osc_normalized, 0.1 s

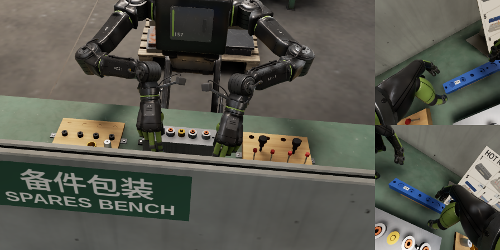R 598 -57 914, -1 17 -99, 100 1 -1, 65, tips 15 7 125, 24 86 125, 6 87 125, -10 40 66, -21 39 59. L 637 122 925, 0 -23 -97, -100 -1 0, 64, tips 15 -7 124, 24 -86 125, 6 -86 125, -10 -40 66, -21 -39 59. Base. Camera 1545 74 1869, -73 -3 -68, -8 100 4

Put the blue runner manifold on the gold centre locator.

[0.078, -0.053, -0.041, 0.034, -0.001, 0.001, -0.34, 0.000, 0.000, 0.000, 0.000, 0.000, 0.000, 0.000, 0.000, 0.000, 0.000, 0.000, 0.000, 0.000, 0.000, 0.000, 0.006, -0.017, -0.068, 0.000, 0.000, 0.000, -0.34, 0.000, 0.000, 0.000, 0.000, 0.000, 0.000, 0.000, 0.000, 0.000, 0.000, 0.000, 0.000, 0.000, 0.000, 0.000, 0.000, 0.000, 0.000]
